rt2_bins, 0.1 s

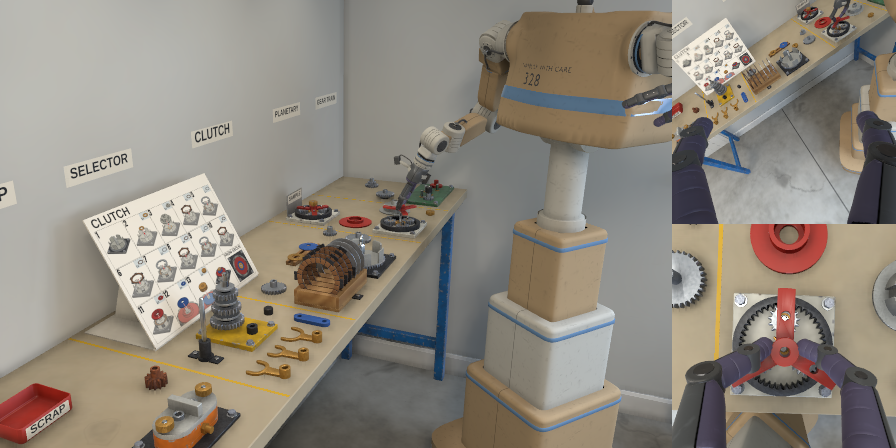R 243 -428 943, 27 -32 -91, -77 -63 0, 19, tips 0 -17 145, 0 19 146. L 247 386 1342, 36 -77 -53, -92 -21 -32, 126, tips 0 75 146, 0 -74 147. Base. Camera 1275 1130 1511, -43 -84 -32, -89 46 0

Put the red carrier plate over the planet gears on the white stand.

0 128 128 126 128 128 127 246 128 128 128 128 128 128 128 128 128 128 128 128 0 128 128 128 128 128 128 128 128 128
